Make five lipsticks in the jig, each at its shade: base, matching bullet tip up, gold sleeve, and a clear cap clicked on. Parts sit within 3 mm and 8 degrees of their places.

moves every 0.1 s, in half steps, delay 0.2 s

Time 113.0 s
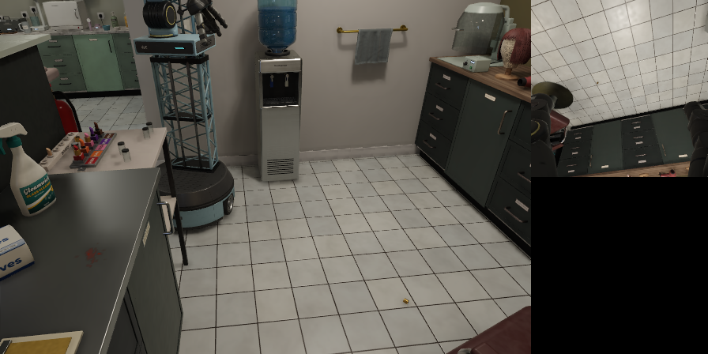C530 R441561668535594498522494597152t500407676i530623659m500591678r470625657e358426742

R470500481500506500500 B500500519
R468500481500506502500 B500500520
R466500479500508502500 B500500520
R468500481500508500500 B500500521
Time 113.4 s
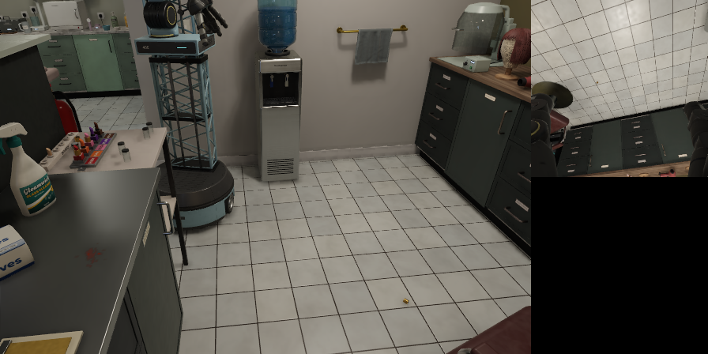C530 R442561669535594498521494597152t500407676i530623659m500591678r470625657e360426742

R468500479500508500500 B500500521
R466500477500508500500 B500500521
R466498477500508500500 B500500522
R464500479500510500500 B500500522
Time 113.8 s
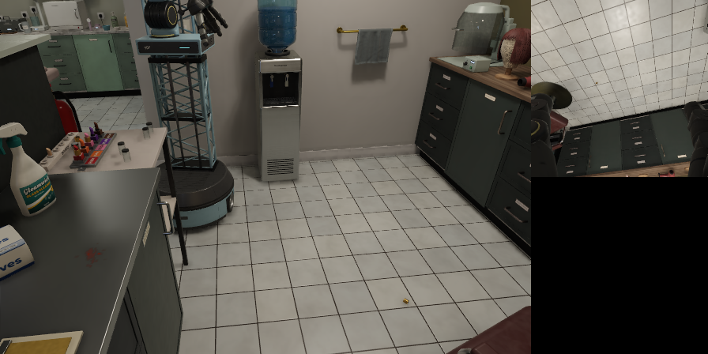C530 R442561669534594499521494598152t500407676i530623659m500591678r470625657e361426743

R464500479498510500500 B500500523
R464500477498508500500 B500500523
R462498475500508500500 B500500523
R462500475500510502500 B500500523
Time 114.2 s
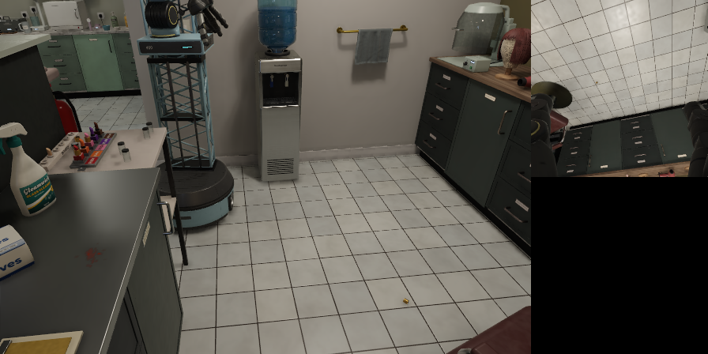C530 R442561669535594498521494598152t500407676i530623659m500591678r470625657e363426744

R462500475500510502500 B500500524
R462500475500510500500 B500500524
R461500473500510500500 B500500524
R459500473500510500500 B500500525
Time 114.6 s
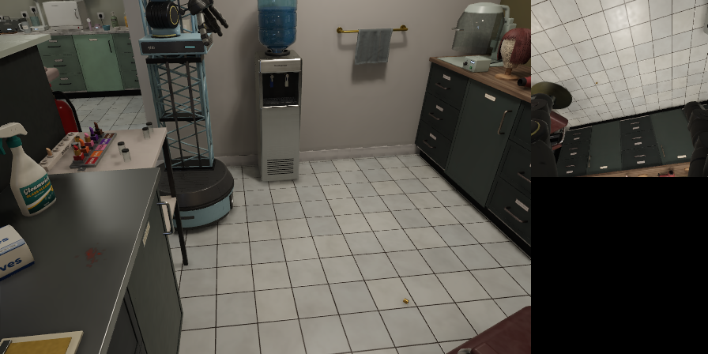C530 R443561669534594499521494598152t500407676i530623659m500591678r470625657e365425745

R462498475500510500500 B500500525
R460500475500510500500 B500500525
R458500476500510500500 B500500525
R457500474500510502500 B500500526
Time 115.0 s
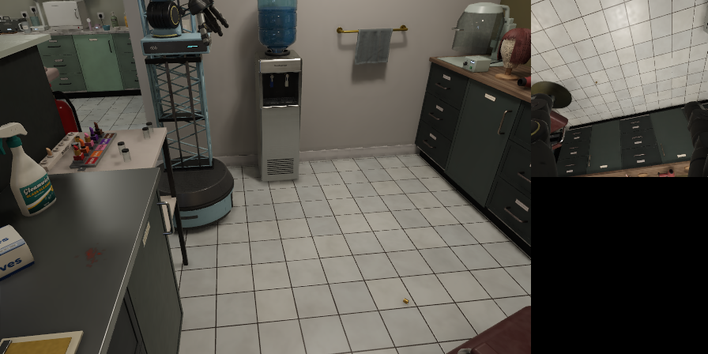C530 R443561669535594499521494598152t500407676i530623659m500591678r470625657e366425746

R459500473500510502500 B500500526
R459500473498510500500 B500500526
R455500472498510500500 B500500526
R456498474500510500500 B500500526
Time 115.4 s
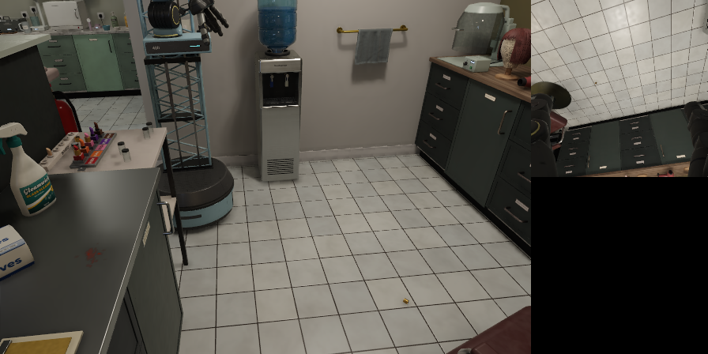C530 R443561670534594499521494598152t500407676i530623659m500591678r470625657e367425746

R457500474500510500500 B500500526
R457500472500510500500 B500500526
R457500472500510502500 B500500526
R455500472500512502500 B500500527
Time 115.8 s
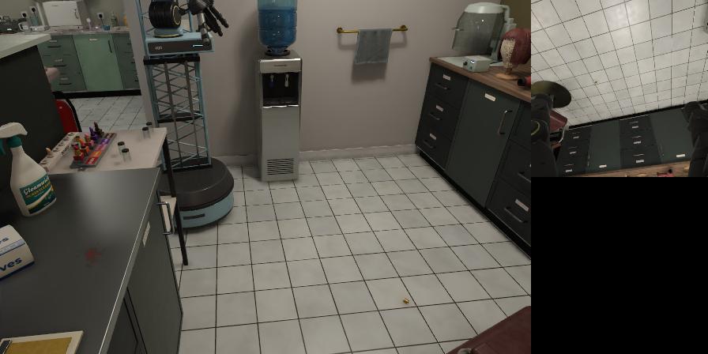C530 R443561670535594499520494598152t500407676i530623659m500591678r470625657e369425748

R457500472500512500500 B500500527
R457500474500510500500 B500500526
R455500472500510500500 B500500526
R455500472500510500500 B500500526
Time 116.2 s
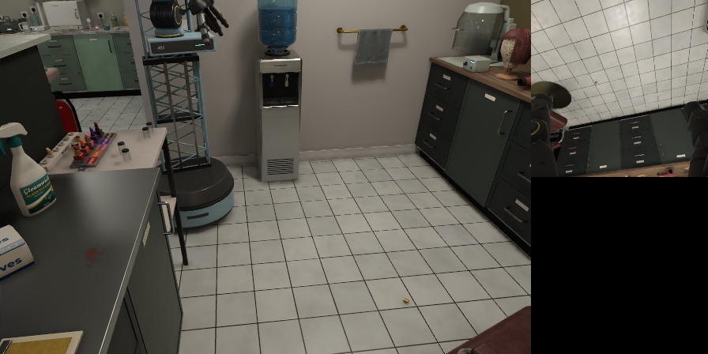C530 R443561670535594499521494598152t500407676i530623659m500591678r470625657e371425748

R457500472498510500500 B500500527
R457500474498510502500 B500500526
R455500472500512502500 B500500526
R455500472500512500500 B500500526
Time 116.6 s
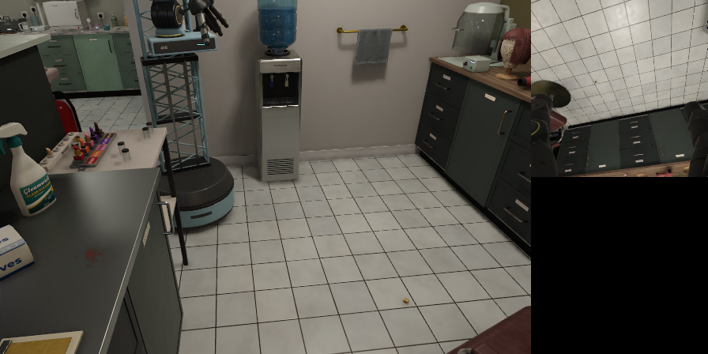C530 R443561670535594499520494598152t500407676i530623659m500591678r470625657e372425749

R457500472500510500500 B500500526
R457500474500510500500 B500500526
R459500471500510500500 B500500526
R457500472500510500500 B500500526
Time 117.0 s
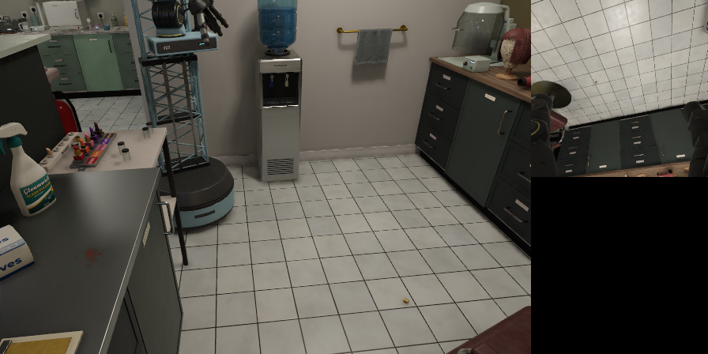C530 R443561670535594499520494598152t500407676i530623659m500591678r470625657e373425750

R457500472500510502500 B500500525
R457500474500510502500 B500500525
R457500474500512500500 B500500525
R457500474498512500500 B500500525
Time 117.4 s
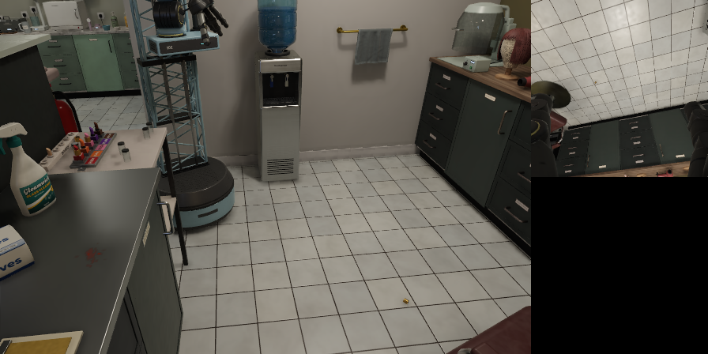C530 R443561670534594499520494598152t500407676i530623659m500591678r470625657e375425750

R460500475498510500500 B500500524
R459500473500510500500 B500500524
R459500473500510500500 B500500524
R459500473500510502500 B500500524
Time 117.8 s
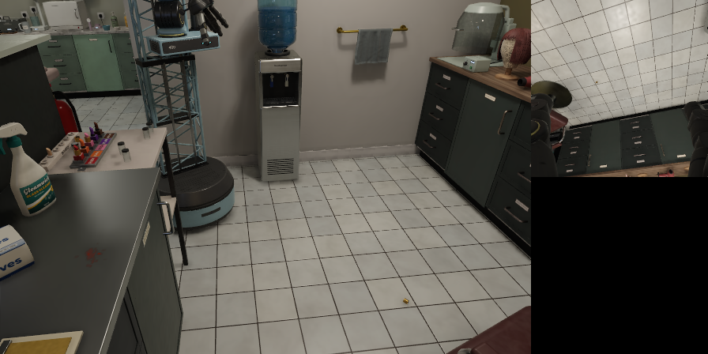C530 R443561670535594498521494598152t500407676i530623659m500591678r470625657e376425752

R460500475500510502500 B500500523
R462500475500508500500 B500500523
R462500475500508500500 B500500522
R462498475500510500500 B500500522
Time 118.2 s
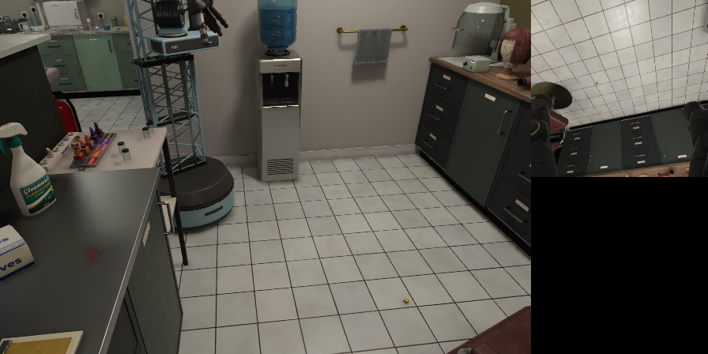C530 R442561669534594499521494598152t500407676i530623659m500591678r470625657e377425752

R462500475500510500500 B500500522
R464500477498508500500 B500500522
R466500477498508502500 B500500521
R466500477500510502500 B500500520
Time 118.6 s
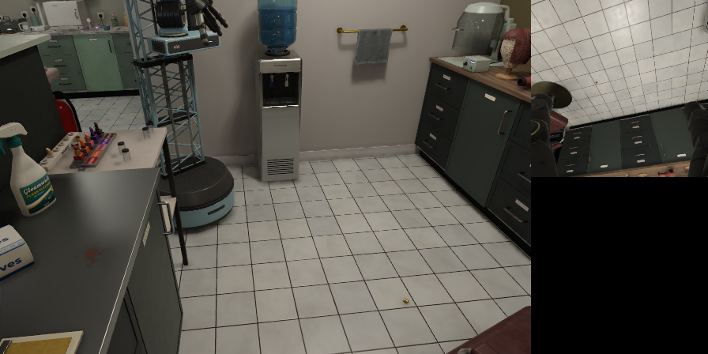C530 R442561669535594499521493598152t500407676i530623659m500591678r470625657e378425752

R466500477500510500500 B500500520
R466500477500508500500 B500500520
R466498479500508500500 B500500519
R468500481500508500500 B500500518
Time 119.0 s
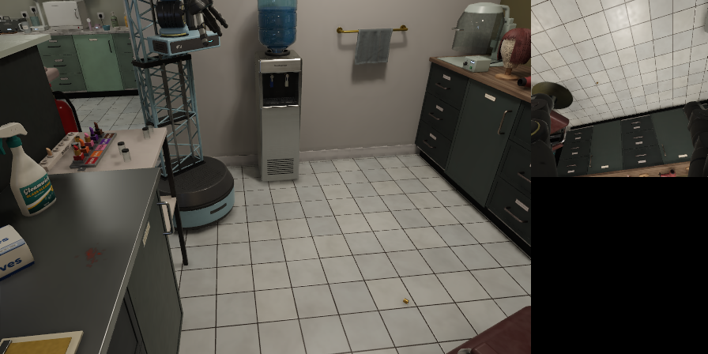C530 R442561669534594498522494597152t500407676i530623659m500591678r470625657e379425753

R468500481500508500500 B500500518
R468500481500508500500 B500500518
R470500481500508500500 B500500517
R470500481500506502500 B500500517
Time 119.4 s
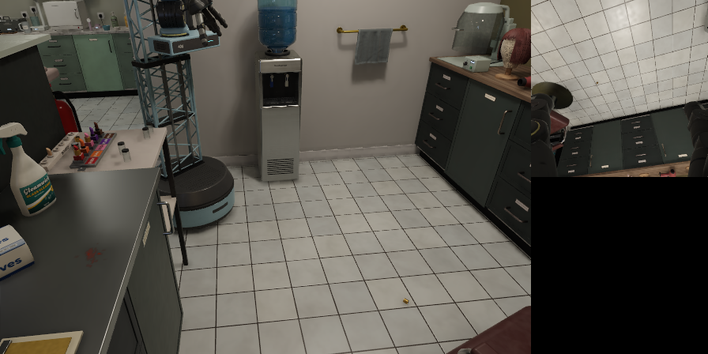C530 R441561669535594498522494597152t500407676i530623659m500591678r470625657e379425753

R472500480500506502500 B500500516
R474500482500506500500 B500500516
R473500484500506500500 B500500515
R473500484500508500500 B500500515
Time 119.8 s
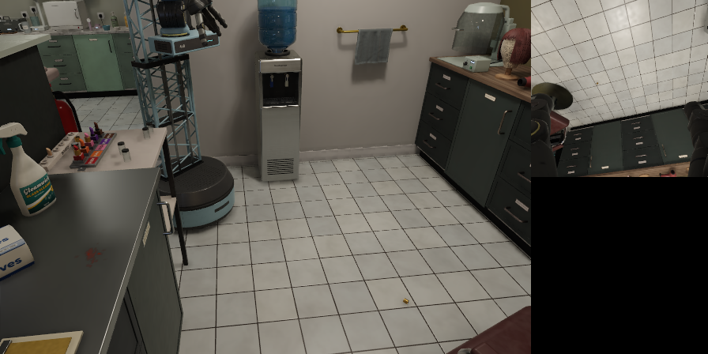C530 R441561668534594499522494597152t500407676i530623659m500591678r470625657e380425753

R474500484498508500500 B500500514
R477500486498506500500 B500500513
R477500486500504500500 B500500512
R476500484500506500500 B500500512
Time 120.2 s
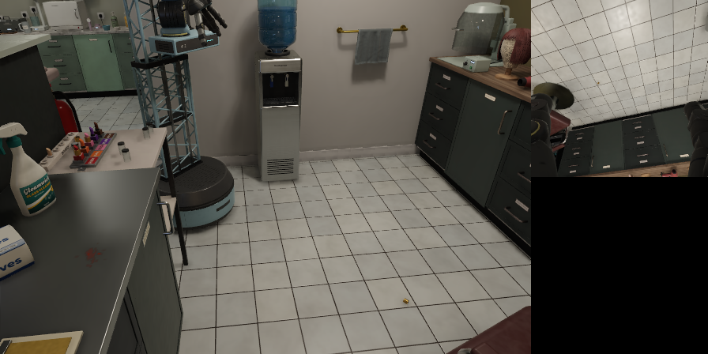C530 R441561668534594498523494597152t500407676i530623659m500591678r470625657e381425754

R478500484500506500500 B500500512
R481498490500504500500 B500500511
R483500489500504500500 B500500510
R481500488500504502500 B500500509
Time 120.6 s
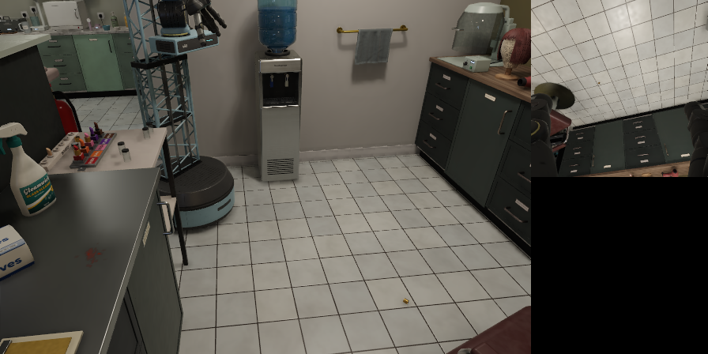C530 R440561668535594498523494597152t500407676i530623659m500591678r470625657e381425754

R481500488500504502500 B500500509
R483500491500504500500 B500500509
R485500493500504500500 B500500508
R487500491500504500500 B500500507
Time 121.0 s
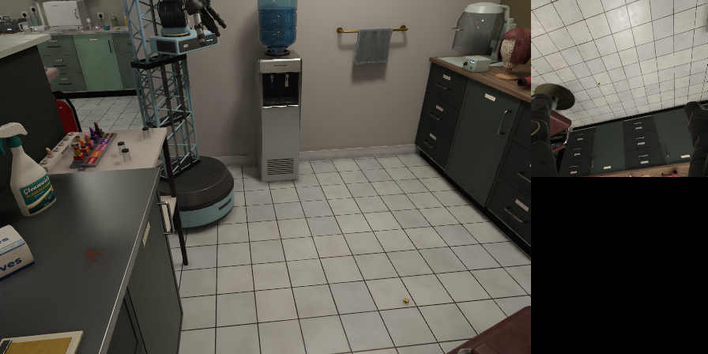C530 R440561667534594498523494597152t500407676i530623659m500591678r470625657e381425754

R487500491 B500500506
R487500493500502500500 B500500505
R489500493500502500500 B500500505
R491500495500504500500 B500500505
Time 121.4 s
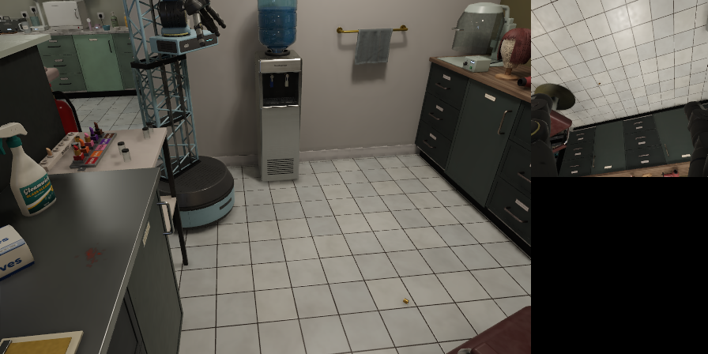C530 R439561667534594498523494597152t500407676i530623659m500591678r470625657e382425754

R491500495 B500500504
R492500497 B500500503
R494500497
R494500497500502500500
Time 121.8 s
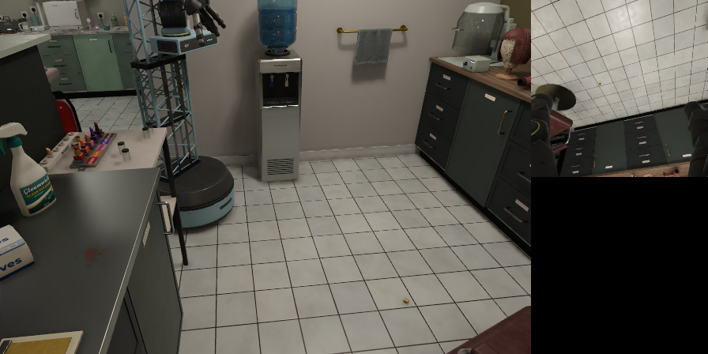C530 R439561667534594498524494597152t500407676i530623659m500591678r470625657e382425754

R496500496 B500500501
R496500496
R498500498
R498500498
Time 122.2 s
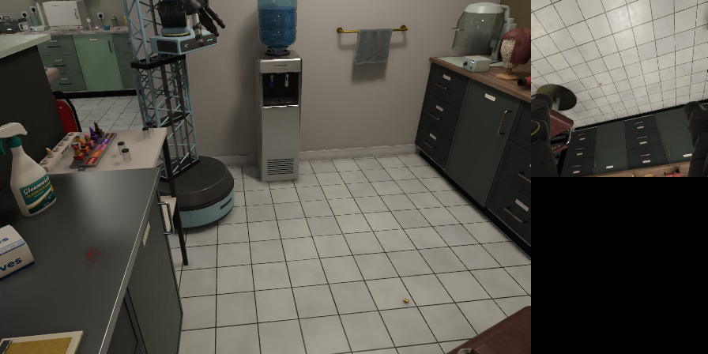C530 R438561667534594497524494597152t500407676i530623659m500591678r470625657e382425754

hold
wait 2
B501500500
B504500500
B509500500
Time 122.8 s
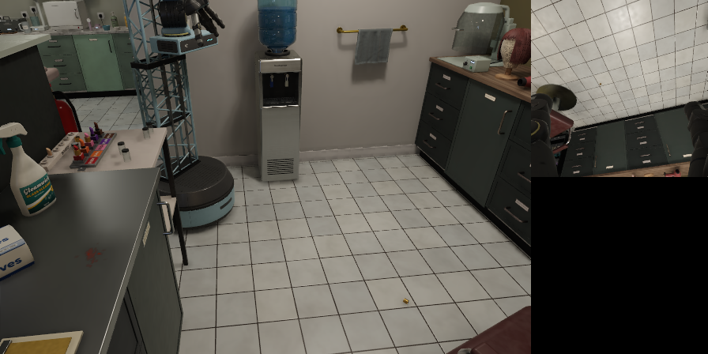C530 R438561666534594497524494597152t500407676i530623659m500591678r470625657e382425754

B515500500
B520500500
B525500500
B530500500
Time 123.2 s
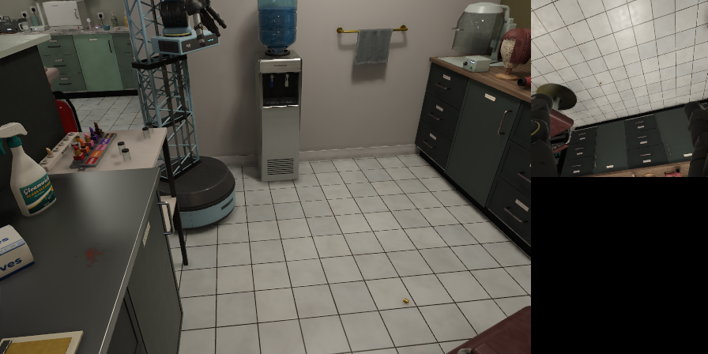C530 R441561665534594497524494597152t500407676i530623659m500591678r470625657e385425753

B536500500
B540500500
B545500499
B549500499
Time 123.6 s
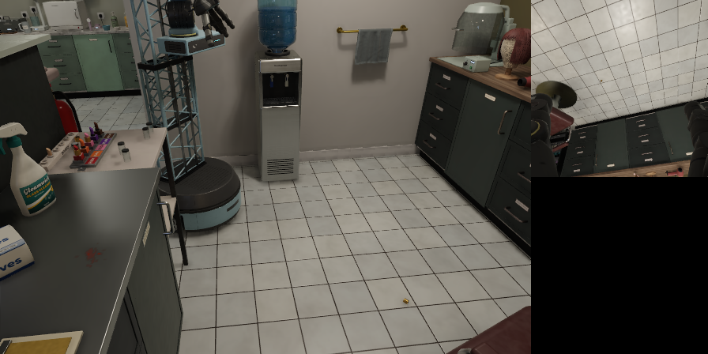C530 R452561659534594497524494597152t500407676i530623659m500591678r470625657e395425747

B553500500
B556500500
B560500500
B564500499
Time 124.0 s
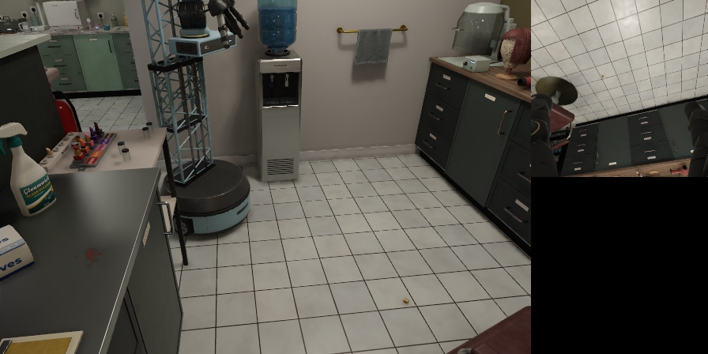C530 R472561647534594497524494597152t500407676i530623659m500591678r470625657e418425734

B567500499
B569500499
B571500500
B573500500
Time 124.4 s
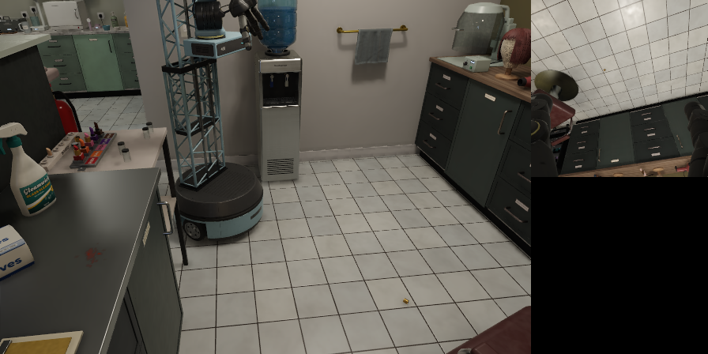C530 R492561636534594497525494597152t500407676i530623659m500591678r470625657e436425724

B575500500
B576500499
B577500499
B577500499
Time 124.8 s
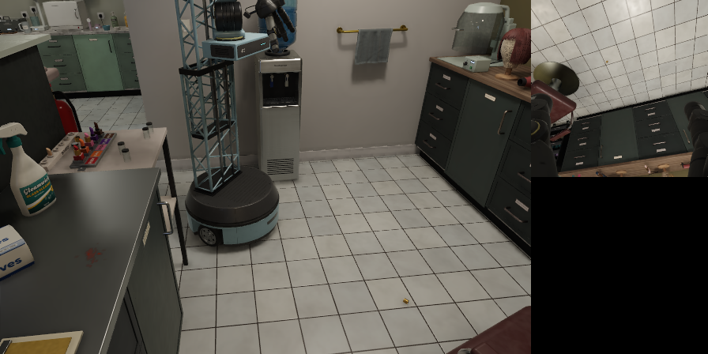C530 R519561621534594497525494597152t500407676i530623659m500591678r470625657e463425709

B577500500
B577500500
B576500500
B575500499
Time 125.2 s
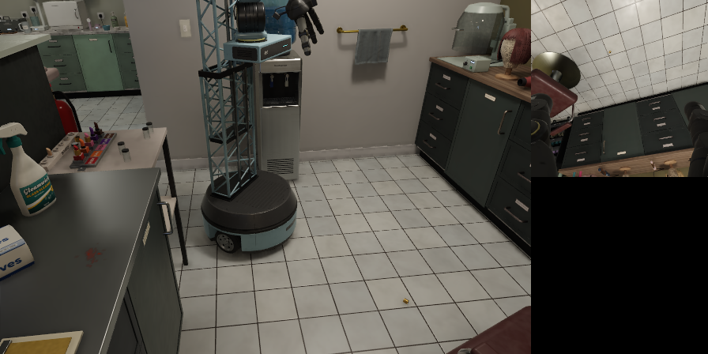C530 R547561605534594497525494597152t500407676i530623659m500591678r470625657e492425693

B573500499
B572500499
B569500500
B567500500
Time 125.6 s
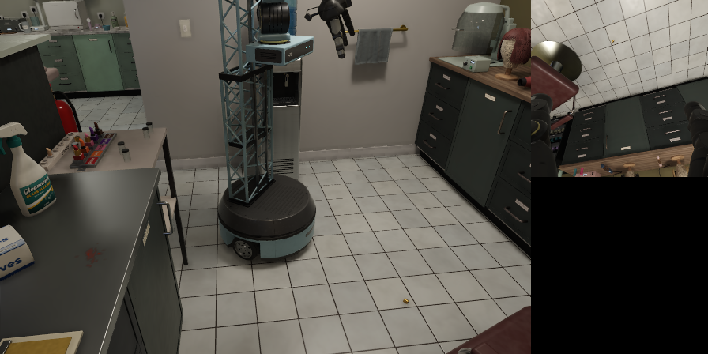C530 R575561589534594497525494597152t500407676i530623659m500591678r470625657e519425677

B564500500
B561500499
B557500499
B554500500
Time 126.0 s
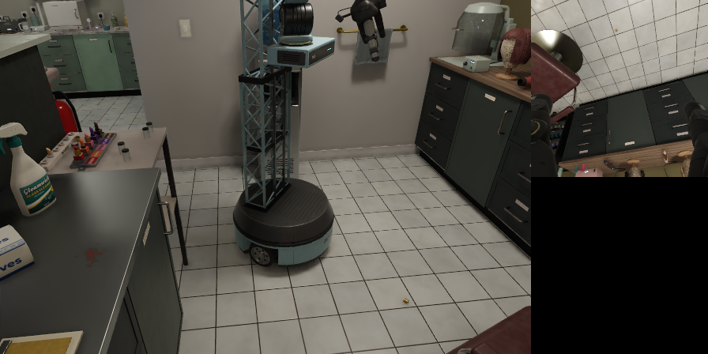C530 R600561575534594497525494597152t500407676i530623659m500591678r470625657e544425663

B550500500
B545500500
B540500500
B536500500
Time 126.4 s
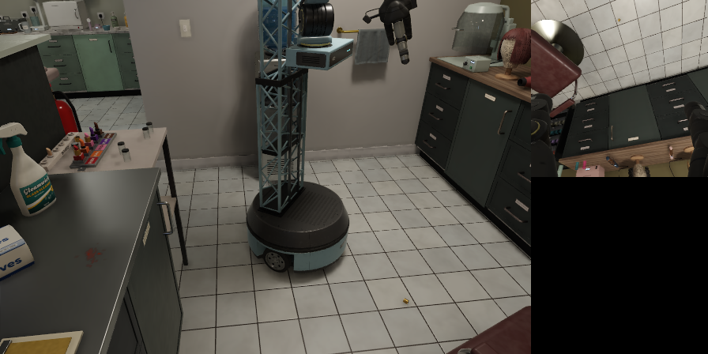C530 R620561563534594497525494597152t500407676i530623659m500591678r470625657e564425652

B532500499
B527500499
B521500500
B515500500
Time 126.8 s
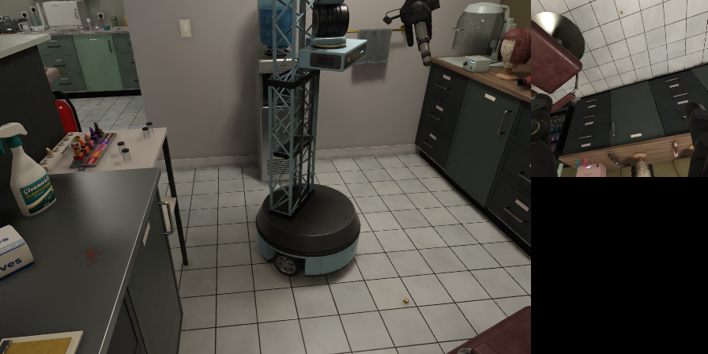C530 R633561556534594497525494597152t500407676i530623659m500591678r470625657e578425644

B510500500
hold
hold
hold
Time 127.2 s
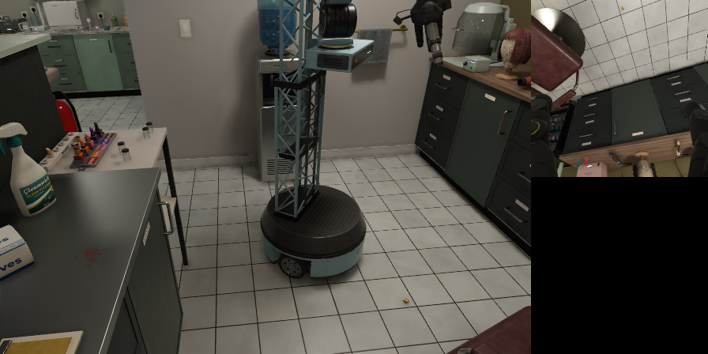C530 R639561552534594497525494597152t500407676i530623659m500591678r470625657e584425641

hold
R502508500e500508500
R500520500e500520500
R498532500e500532500
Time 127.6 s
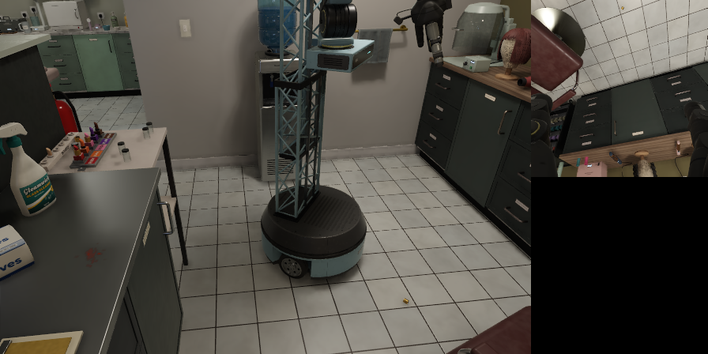C530 R639561552534594497525494597152t500407676i530623659m500591678r470625657e584425640

R500540500e500540498
R500550500e501544494
R500554500e501544494
R500548500e500544498
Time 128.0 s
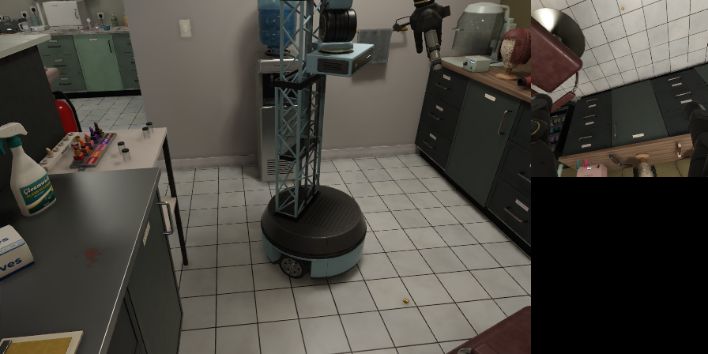C530 R639567552534594497525494597152t500407676i530623659m500591678r470625657e584431640

R500542500e500544502
R500540500e500544502
R500542500e500544500
R500542500e500542500
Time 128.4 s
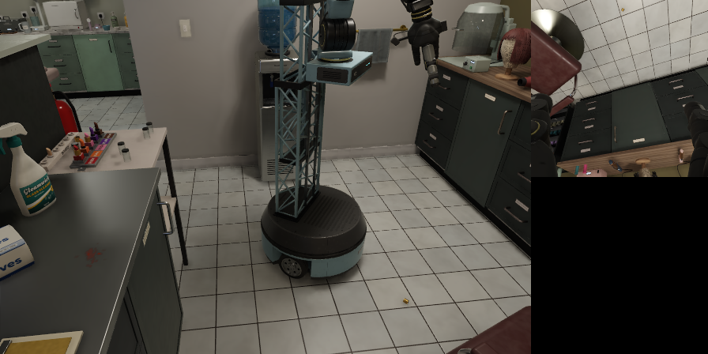C530 R639578552534594497525494597152t500407676i530623659m500591678r470625657e584440639

R500540500e500542502
R500542500e500542500
R500540500e500542500
R500540500e500540502
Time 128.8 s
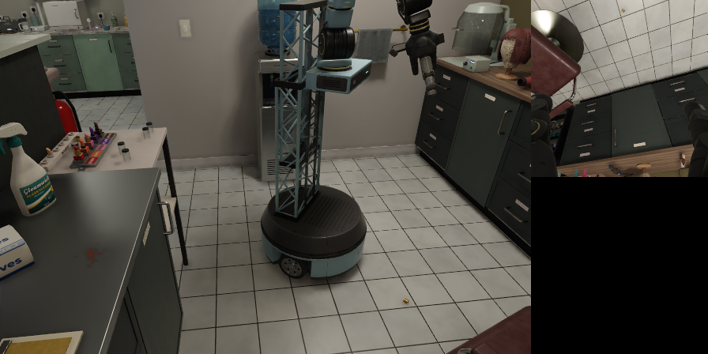C530 R639588552534594497525494597152t500407676i530623659m500591678r470625657e584452639

R500540500e500542500
R500542500e500542500
R500542500e500542500
R500540500e500542500
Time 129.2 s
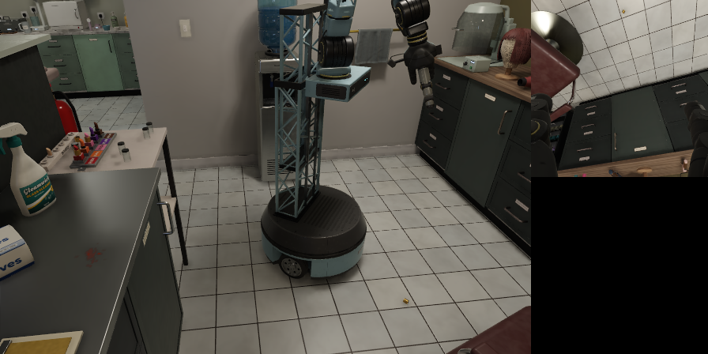C530 R639595552534594497525494597152t500407676i530623659m500591678r470625657e584458639

R500536502e498540504
R500528500e499538510
R500514500e499524508
R500504500
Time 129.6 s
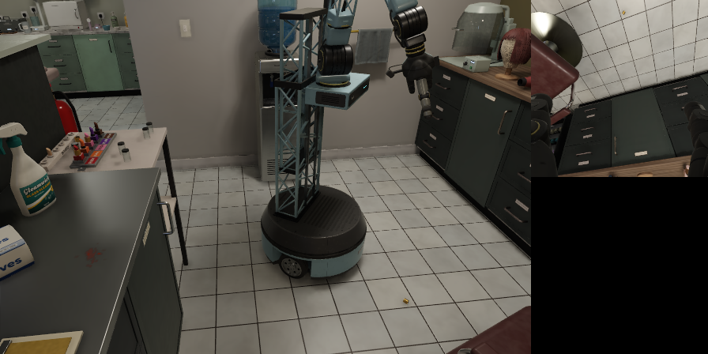C530 R639604552534594497525494597152t500407676i530623659m500591678r470625657e584467640

hold
hold
hold
hold
